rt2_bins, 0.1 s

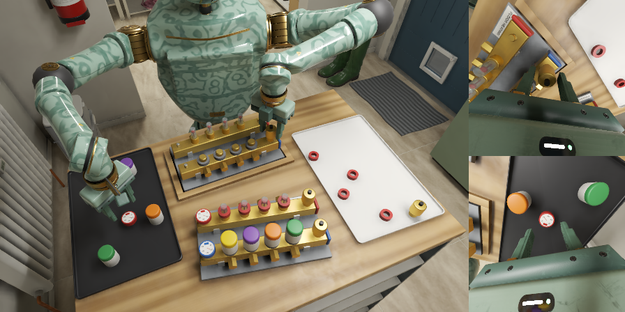R 626 -259 84, 0 -1 -100, 78 -63 0, 54. L 429 154 96, 1 0 -100, 66 75 1, 44. Base. Camera 1056 15 767, -63 3 -78, 10 99 -4

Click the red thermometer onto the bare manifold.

0 128 128 128 128 128 128 130 128 128 128 128 128 173 152 128 128 128
